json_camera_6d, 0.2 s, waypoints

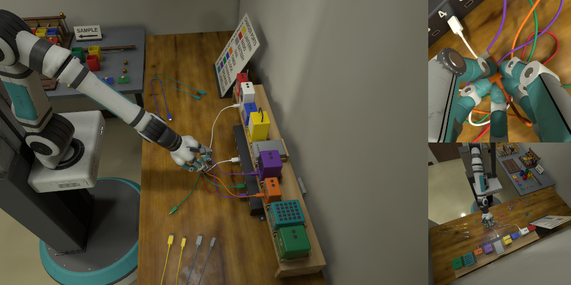R -36 74 1005, 58 47 67, -80 45 39, 7, tips 0 -19 144, 13 -5 149, 6 5 146, -6 6 146, -14 -5 148. Base. Camera 906, 1 -63 -78
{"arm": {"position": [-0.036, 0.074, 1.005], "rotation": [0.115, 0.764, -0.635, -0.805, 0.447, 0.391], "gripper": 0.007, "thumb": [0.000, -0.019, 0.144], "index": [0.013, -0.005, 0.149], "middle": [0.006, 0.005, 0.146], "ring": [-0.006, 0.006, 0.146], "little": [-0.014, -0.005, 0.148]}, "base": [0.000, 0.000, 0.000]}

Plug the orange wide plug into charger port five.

{"arm": {"position": [-0.008, 0.075, 1.013], "rotation": [0.114, 0.764, -0.635, -0.804, 0.447, 0.393], "gripper": 0.000, "thumb": [0.000, -0.016, 0.143], "index": [-0.004, 0.001, 0.139], "middle": [-0.003, -0.003, 0.139], "ring": [0.002, -0.003, 0.139], "little": [0.002, 0.001, 0.139]}, "base": [0.000, 0.000, 0.000]}
